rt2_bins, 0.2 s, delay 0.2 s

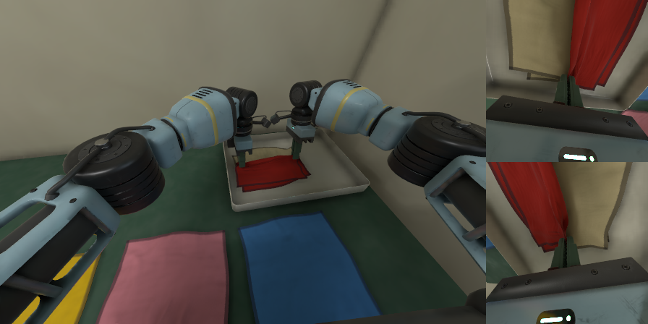R 639 -234 38, -21 0 -98, 97 8 -21, 3. L 616 -38 38, -9 -1 -100, -99 -9 9, 3. Base. Head -5 45. Camera 217 -7 442, 70 -6 -71, -9 -100 0

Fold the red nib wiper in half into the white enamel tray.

0 128 128 128 128 128 128 255 128 128 128 128 128 128 255 128 128 128 128 128
